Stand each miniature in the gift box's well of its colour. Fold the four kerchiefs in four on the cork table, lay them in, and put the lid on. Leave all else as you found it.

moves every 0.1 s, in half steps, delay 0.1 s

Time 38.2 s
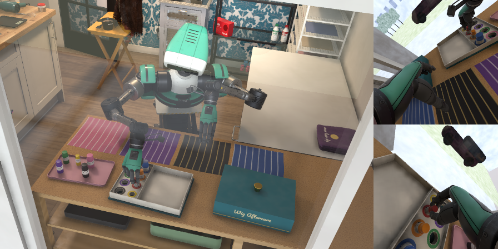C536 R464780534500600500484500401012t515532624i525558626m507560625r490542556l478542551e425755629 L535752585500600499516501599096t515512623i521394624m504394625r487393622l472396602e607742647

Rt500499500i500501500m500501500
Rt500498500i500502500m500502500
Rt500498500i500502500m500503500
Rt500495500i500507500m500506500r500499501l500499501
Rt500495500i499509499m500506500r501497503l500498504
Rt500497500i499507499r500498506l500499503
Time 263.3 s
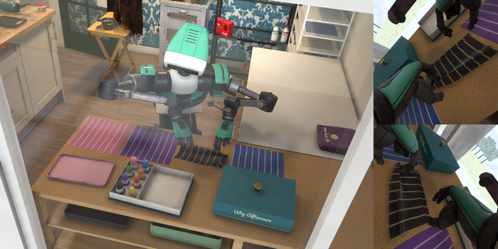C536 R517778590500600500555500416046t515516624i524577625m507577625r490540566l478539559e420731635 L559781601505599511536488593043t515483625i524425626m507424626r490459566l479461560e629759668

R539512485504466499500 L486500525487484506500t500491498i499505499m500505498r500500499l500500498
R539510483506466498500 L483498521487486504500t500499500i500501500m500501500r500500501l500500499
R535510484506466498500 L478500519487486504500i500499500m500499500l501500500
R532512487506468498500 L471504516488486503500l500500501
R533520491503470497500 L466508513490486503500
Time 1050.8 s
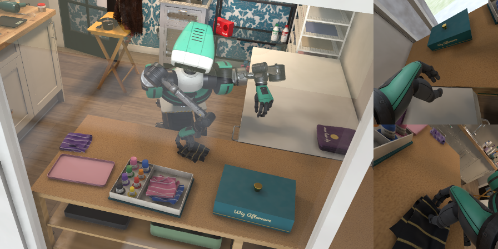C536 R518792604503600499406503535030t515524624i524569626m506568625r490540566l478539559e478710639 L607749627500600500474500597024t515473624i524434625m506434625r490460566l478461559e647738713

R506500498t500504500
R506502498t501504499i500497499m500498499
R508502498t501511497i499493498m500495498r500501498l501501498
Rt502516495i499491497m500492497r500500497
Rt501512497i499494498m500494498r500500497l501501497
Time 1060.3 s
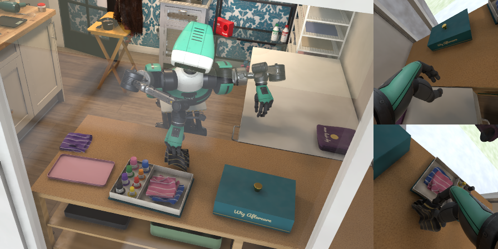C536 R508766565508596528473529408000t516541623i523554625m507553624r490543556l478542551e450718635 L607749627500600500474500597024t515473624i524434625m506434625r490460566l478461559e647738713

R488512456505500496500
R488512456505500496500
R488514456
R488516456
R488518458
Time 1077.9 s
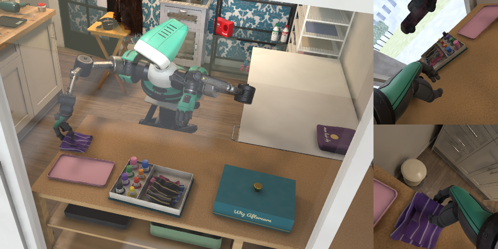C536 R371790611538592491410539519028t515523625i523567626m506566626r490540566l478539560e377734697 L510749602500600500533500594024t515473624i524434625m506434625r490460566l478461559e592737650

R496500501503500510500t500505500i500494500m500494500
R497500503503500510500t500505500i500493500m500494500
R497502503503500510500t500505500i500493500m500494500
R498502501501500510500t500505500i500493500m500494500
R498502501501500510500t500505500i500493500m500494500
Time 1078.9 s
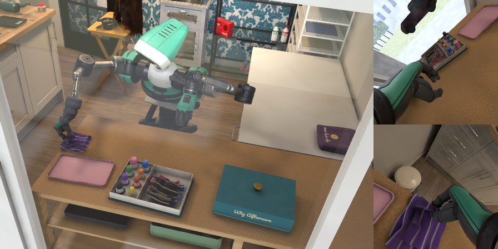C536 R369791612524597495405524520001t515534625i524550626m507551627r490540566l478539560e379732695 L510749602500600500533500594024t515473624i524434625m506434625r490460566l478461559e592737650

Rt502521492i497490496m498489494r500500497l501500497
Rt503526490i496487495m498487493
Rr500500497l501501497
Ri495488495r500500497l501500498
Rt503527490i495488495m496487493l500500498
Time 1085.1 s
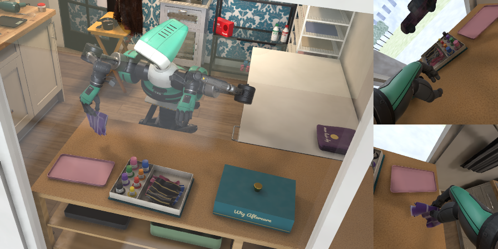C536 R409745604513598512429518432000t515535625i522549625m506550627r490543556l478542551e391714694 L510749602500600500533500594024t515473624i524434625m506434625r490460566l478461559e592738650

B502509535
B503512548
R508498500501500502500 B505515560
R502500499 B505517570
B505519577
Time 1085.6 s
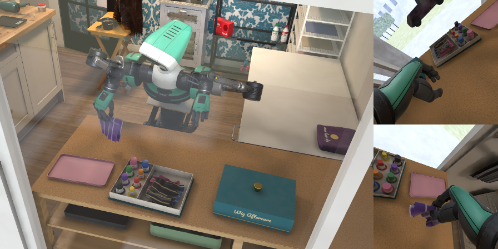C536 R431745591511598513438518424000t515535625i522550625m506550627r490543556l478542551e402714678 L532749602500600500521500598024t515473624i524434625m506434625r490460566l478461559e606738660

B505519579
B505520578
B505519574
B504517567
B504514557
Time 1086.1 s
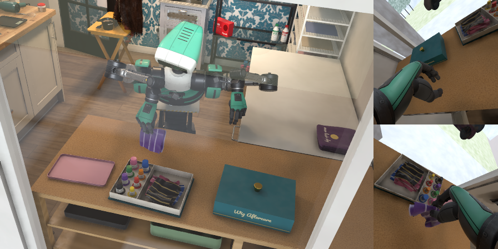C536 R481745574507598516460517410000t515535625i522550625m506550627r490543556l478542551e430714650 L576749610500600500494500600024t515473624i524434625m506434625r490460566l478461559e632738687

B503510544
B502507529
hold
hold
R496498501
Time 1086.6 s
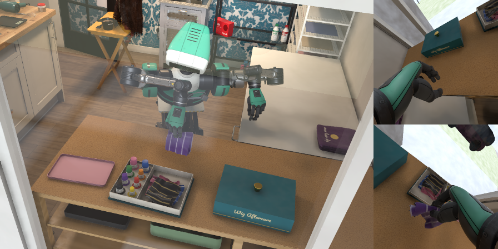C536 R508745570504598517472517405000t515535625i522550625m506550627r490543556l478542551e447714639 L597749619500600500481500598024t515473624i524434625m506434625r490460566l478461559e642738703

hold
hold
hold
hold
hold
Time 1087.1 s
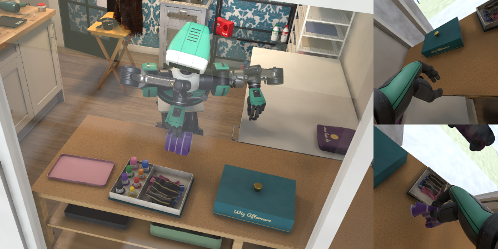C536 R508745570505598517472517405000t515535625i522550625m506550627r490543556l478542551e447714639 L596749619500600500481500598024t515473624i524434625m506434625r490460566l478461559e642738702

hold
R500510500502500499500
R499522498504500499500
R499538496506500498500
R496546495508500498500
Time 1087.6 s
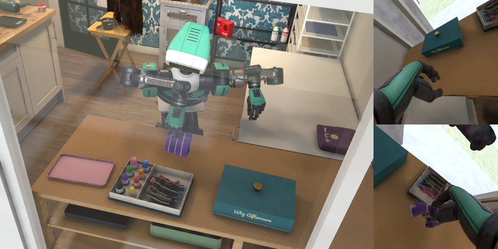C536 R507747570505598518472519406000t515535625i522550625m506550627r490543556l478542551e447715639 L596749619500600500481500598024t515473624i524434625m506434625r490460566l478461559e642738702

R496552495508500498500
R498550494508500498500
R499546496506500498500
R499540496506500498500
R498530499503500497500e495506497
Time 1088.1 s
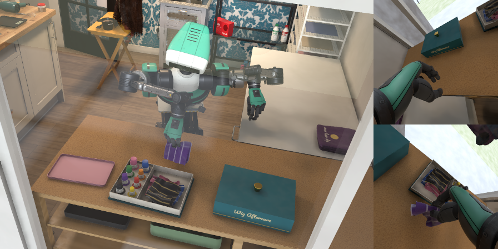C536 R507759569507597524473525407000t515535625i522550625m506550627r490543556l478542551e445720636 L596749619500600500481500598024t515473624i524434625m506434625r490460566l478461559e642738702

R498520499504500499500
R498508501502500499500
R500504500
hold
hold
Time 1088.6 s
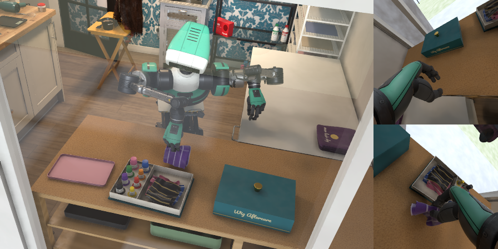C536 R507764569508596527473528408000t515535625i522550625m506550627r490543556l478542551e445722635 L596749619500600500481500598024t515473624i524434625m506434625r490460566l478461559e642737702

hold
hold
hold
R502498501
hold
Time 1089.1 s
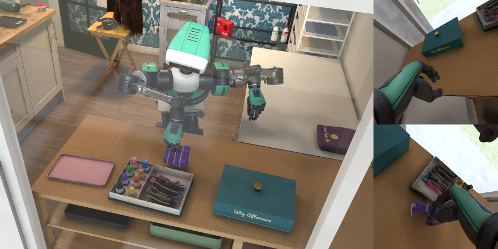C536 R507764569508596526473528408000t515535625i522550625m506550627r490543556l478542551e445722635 L596749619500600500481500598024t515473624i524434625m506434625r490460566l478461559e642737702

hold
R500498500
hold
hold
hold
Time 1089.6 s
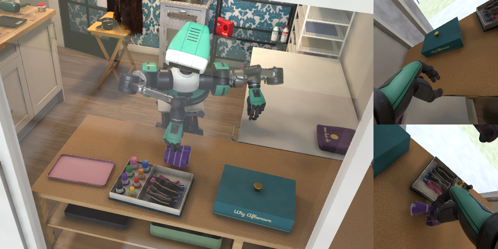C536 R507764569508596526473528408000t515535625i522550625m506550627r490543556l478542551e445721635 L596749619500600500481500598024t515473624i524434625m506434625r490460566l478461559e642737702

hold
hold
R498502492502500499500
R493506483504500499500
R490512472506500498500
R488514464506500498500
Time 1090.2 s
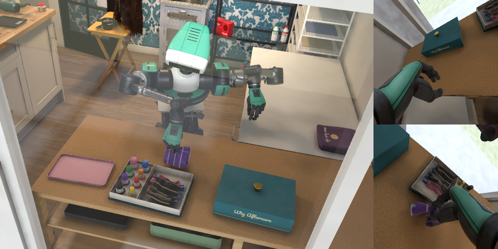C536 R506764567508596528473529408000t515535625i522550625m506550627r490543556l478542551e446722635 L596749619500600500481500598024t515473624i524434625m506434625r490460566l478461559e642737702

R489516460506500498500
R487514460506500498500
R487516462506500498500
R487516460
R487518460502500499500
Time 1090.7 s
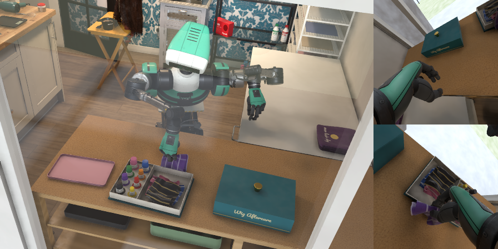C536 R503768557510594534474535410000t515535625i522550625m506550626r490543556l478542551e453727631 L596749619500600500481500598024t515473624i524434625m506434625r490460566l478461559e642737702

R489518460502500499500
R489516461
R489516461
R489516461494500502500
R490516463488500503500
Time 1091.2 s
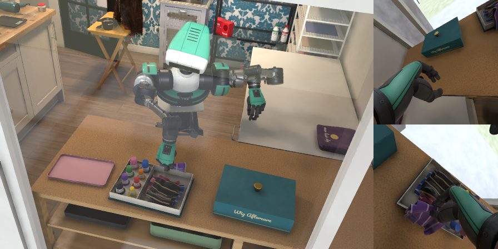C536 R500773547510593535474537411000t515535625i522550625m506550626r490543556l478542551e466733629 L596749619500600500481500598024t515473624i524434625m506434625r490460566l478461559e642737702

R490516463485500504500
R488514464483500505500
R490516463483500505500
R488516464483500505500
R491514467485500504500
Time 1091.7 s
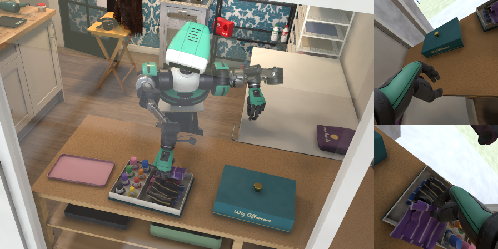C536 R498777538507597523473524407000t515535625i522550625m506550627r490543556l478542551e471737629 L596749619500600500481500598024t515473624i524434625m506434625r490460566l478461559e642737702

R492512471487500504500
R496510478488500503500
R496506485492500502500
R495502491
R499500496498500501500
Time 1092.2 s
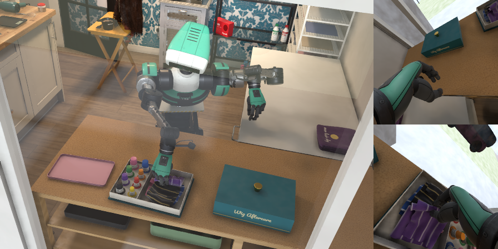C536 R496780531504599514472515405000t515535625i522550625m506550627r490543556l478542551e474740629 L596749619500600500481500598024t515473624i524434625m506434625r490460566l478461559e642737702

R502500499498500501500
hold
hold
hold
hold
R499502498
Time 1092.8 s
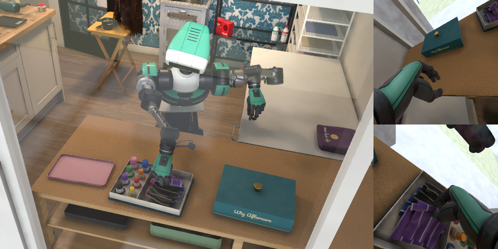C536 R496780531504599513472514405000t515535625i522550625m506550627r490543556l478542551e473740629 L596749619500600500481500598024t515473624i524434625m506434625r490460566l478461559e642737702

R497506497
R497510497e526512503
R498510499
hold
hold
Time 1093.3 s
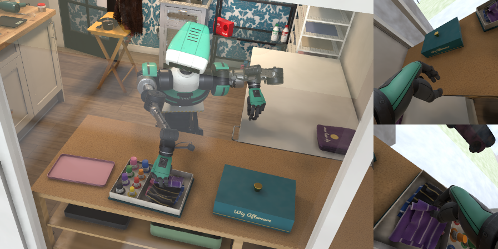C536 R495782531504599514472514405000t515535625i522550625m506550627r490543556l478542551e477742629 L596749619500600500481500598024t515473624i524434625m506434625r490460566l478461559e642737702

hold
R500500500
hold
R499498498t502524491i498489496m499489494r500500501
R498496494496500501500t501509496i501502500m500502497r500499504l501498502e513504503
R500494492494500502500t500492499i502516501m499515499r500498509l500499504e498500499
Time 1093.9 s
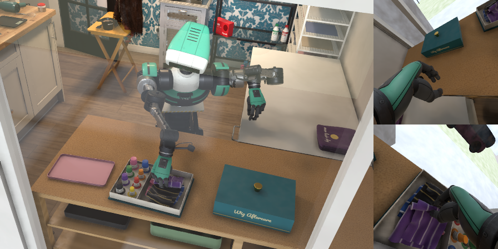C536 R495782530504599513472514405000t515535625i522550626m507550626r490543556l478542551e477742629 L596749619500600500481500598024t515473624i524434625m506434625r490460566l478461559e642737702

R500498492492500502500t499486500i501521500m499521500r500499506l500498505e457486493
R497498497492500502500t499482500i500519499m499519500e435476489
R496500499492500502500t500491500i500510499m500510500r500500502l500500502e448480494
R499498498494500502500t500497500m500503500l501500502e471492500
R501498496494500502500e480496501
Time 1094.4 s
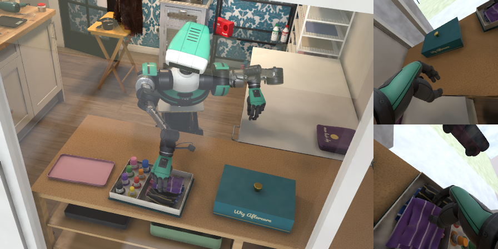C536 R495782529502600507472508404036t515521624i523572625m506572625r490541564l478539556e469739628 L596749619500600500481500598024t515473624i524434625m506434625r490460566l478461559e642737702

R499498496494500502500r500499501l500500502e480496501
R499494496492500500500r500499501l500500502e481490499
R498496499492500500500
R499498496492500502500
R499498496494500502500
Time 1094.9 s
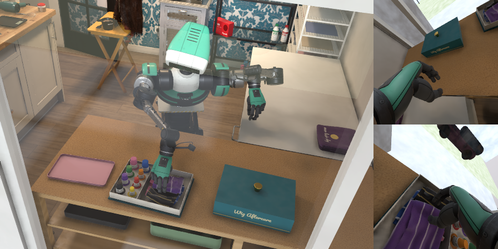C536 R495781527501600501472501404037t515521625i524573625m507573625r490540566l479539559e465737628 L596748619500600500481500598024t515473624i524434625m506434625r490460566l478461559e642738702

R499498496494500502500
R498496499494500502500
hold
hold
hold
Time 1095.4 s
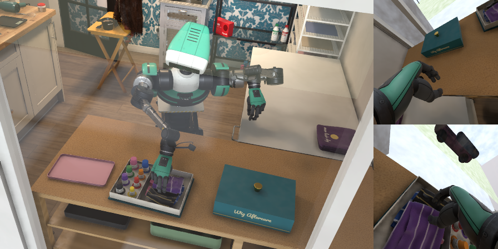C536 R494781526499600497472496404037t515521625i524573625m507573625r490540566l479539560e462736628 L596749619500600500481500598024t515473624i524434625m506434625r490460566l478461559e642738702

R501480504
R500456508
R499430519
R494422531
R488436545498490501500
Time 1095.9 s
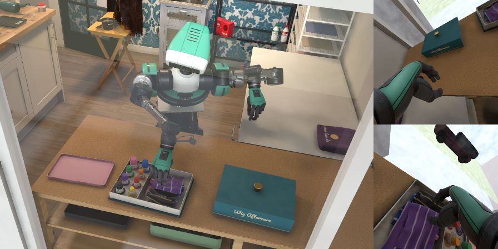C536 R494772529499600496472496404037t515521625i524573625m507573625r490540566l479539560e461733629 L596749619500600500481500598024t515473624i524434625m506434625r490460566l478461559e642738702

R483458559496478499500e402454527
R475476573496470499500e380462539
R472480587495468497500e377470551
R470482593495468497500
R468480594495468497500
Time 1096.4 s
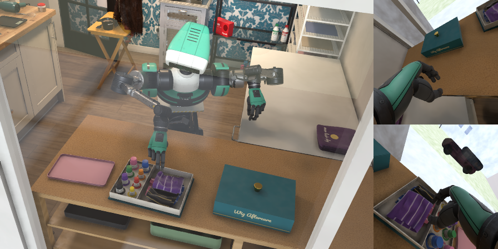C536 R489762545500600492492492401037t515521625i524573625m507573625r490540566l479539560e437723637 L596749619500600500481500598024t515473624i524434625m506434625r490460566l478461559e642738702

R468480594496468499500
R467482592498466499500
R469482592498466499500e418520564
R469482592496468499500e422526569
R470482593496468499500e427532572
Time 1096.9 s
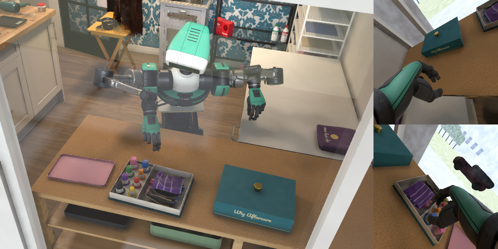C536 R481758568504599487519486403037t515521625i524573625m507573625r490540566l479539560e412725653 L596749619500600500481500598024t515473624i524434625m506434625r490460566l478461559e642738702

R467482592496466499500e435548566
R467482590496466499500e442554566
R467484590496468499500
R471482583496470499500
R476484571498474499500
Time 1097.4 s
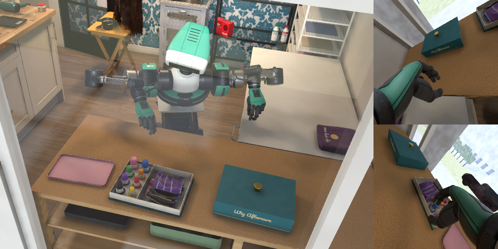C536 R473753590509598483544481412037t515521625i524573625m507573625r490540566l479539560e396736670 L596749619500600500481500598024t515473624i524434625m506434625r490460566l478461559e642738702

R482490555499480498500
R486494539500486500500
R491496521500492500500
hold
hold
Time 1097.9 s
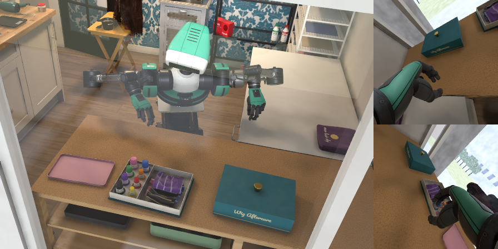C536 R470751601512598482555479419037t515521625i524573625m507573625r490540566l479539560e391744679 L596749619500600500481500598024t515473624i524434625m506434625r490460566l478461559e642738702

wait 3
R500500500
hold
hold
R500500500 B500500497
B500500487
B501499471
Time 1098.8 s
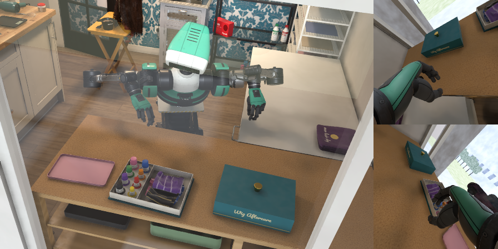C536 R470751601512598483555479419037t515521625i524573625m507573625r490540566l479539560e391744680 L596749619500600500481500598024t515473624i524434625m506434625r490460566l478461559e642738702

B501498455
B501498442
B501497432
B502497425
B502497422
